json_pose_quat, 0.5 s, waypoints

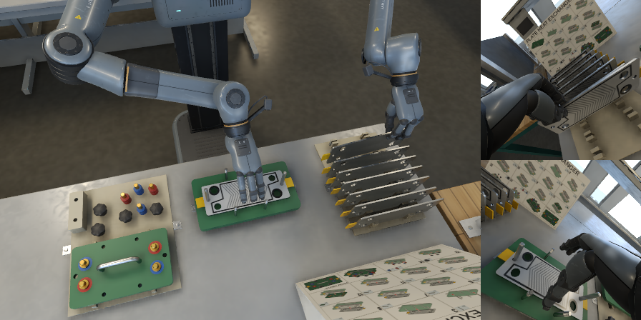R 594 20 105, 7 4 -100, 100 -1 7, 96, tips 17 -13 122, 29 106 123, 6 107 125, -18 107 121. L 561 436 128, 11 0 -99, -99 0 -11, 0, tips 17 -40 123, 24 -54 125, 6 -54 124, -14 -42 57. Base. Camera 942 -108 803, -50 14 -86, 24 97 2
{"right": {"position": [0.594, 0.020, 0.105], "rotation": [0.010, 0.709, 0.704, 0.041], "gripper": 0.096, "thumb": [0.017, -0.013, 0.122], "index": [0.029, 0.106, 0.123], "middle": [0.006, 0.107, 0.125], "ring": [-0.018, 0.107, 0.121]}, "left": {"position": [0.561, 0.436, 0.128], "rotation": [0.041, -0.707, 0.705, -0.039], "gripper": 0.000, "thumb": [0.017, -0.040, 0.123], "index": [0.024, -0.054, 0.125], "middle": [0.006, -0.054, 0.124], "ring": [-0.014, -0.042, 0.057]}, "base": [0.000, 0.000, 0.000]}

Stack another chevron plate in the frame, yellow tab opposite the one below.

{"right": {"position": [0.546, 0.032, 0.165], "rotation": [0.148, 0.676, 0.709, 0.138], "index": [0.029, 0.106, 0.124], "middle": [0.006, 0.108, 0.125]}, "left": {"position": [0.576, 0.370, 0.208], "rotation": [0.039, -0.707, 0.705, -0.040], "thumb": [0.022, -0.067, 0.110], "index": [0.023, -0.040, 0.118], "middle": [0.006, -0.042, 0.117], "ring": [-0.013, -0.042, 0.057]}, "base": [0.000, 0.000, 0.001]}
